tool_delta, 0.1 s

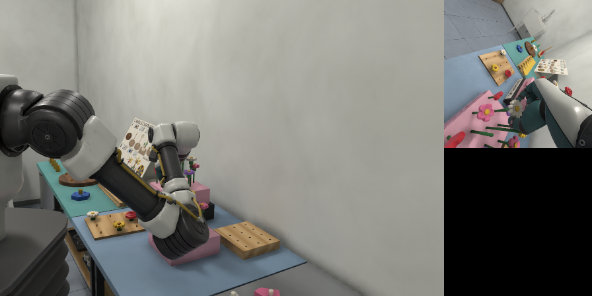R -143 390 1113, 18 97 19, -72 0 70, 21, tips 15 21 124, 15 71 126, 7 44 64, -10 42 58, -22 41 52. Base. Camera 587, 1 22 98, 100 -5 0

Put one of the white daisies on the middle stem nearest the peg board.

R501500504500500500485t500507498i501493498m500500500r500499501l501499501 B500500500
